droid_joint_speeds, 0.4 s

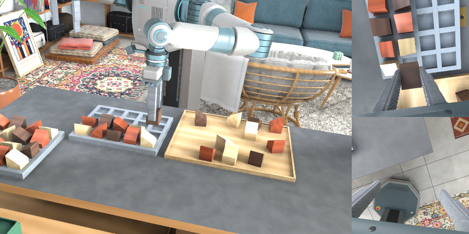R joints 107 28 -80 109 -69 102 -96, 514 -93 257, 0 0 -100, 0 -100 0, 128. L joints 91 64 -83 98 91 -97 -29, 586 454 101, 0 0 -100, -89 -46 0, 39. Torso joints 619. Base. Camera 1329 1114 620, -70 -54 -47, -64 77 7

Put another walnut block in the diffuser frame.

[0.00, 0.00, 0.00, 0.00, 0.00, 0.00, 0.00, 0.00, -0.13, 0.02, -0.03, 0.02, -0.07, 0.13, 0.00, 0.79, 0.000, 0.000, 0.000, 0.000]
